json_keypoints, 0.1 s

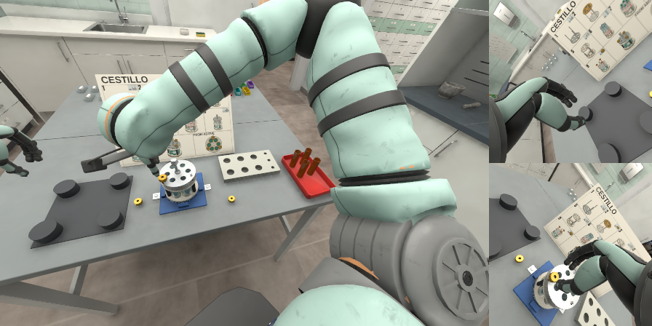R 484 -71 170, 0 0 -100, 98 -17 0, 28, tips 13 19 104, 20 60 105, 5 60 105. L 587 138 202, 0 -1 -100, -94 34 0, 28, tips 13 -19 105, 20 -59 106, 5 -60 106. Base. Camera 141 -50 495, 52 -47 -71, -60 -79 10
{"right": {"points": [483.4, -71.5, 289.9, 460.0, -67.0, 169.8, 507.3, -75.3, 169.9], "thumb": [12.6, 19.1, 104.4], "index": [20.1, 59.7, 105.1], "middle": [5.4, 59.9, 104.9]}, "left": {"points": [587.5, 138.2, 321.7, 564.7, 145.6, 201.7, 609.7, 129.5, 201.7], "thumb": [12.9, -19.0, 104.6], "index": [19.7, -59.1, 105.6], "middle": [5.3, -59.5, 105.5]}, "base": [0.0, 0.0, 0.000]}

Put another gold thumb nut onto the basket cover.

{"right": {"points": [464.6, -100.3, 293.5, 440.8, -101.1, 173.5, 488.6, -99.0, 173.6], "thumb": [12.7, 18.8, 104.4], "index": [20.1, 58.9, 105.0], "middle": [5.4, 60.0, 104.9]}, "left": {"points": [587.6, 137.5, 321.7, 564.9, 145.2, 201.8, 609.8, 129.0, 201.7], "thumb": [13.1, -18.5, 104.6], "index": [19.7, -59.2, 105.5], "middle": [5.3, -59.6, 105.5]}, "base": [0.0, 0.1, 0.000]}
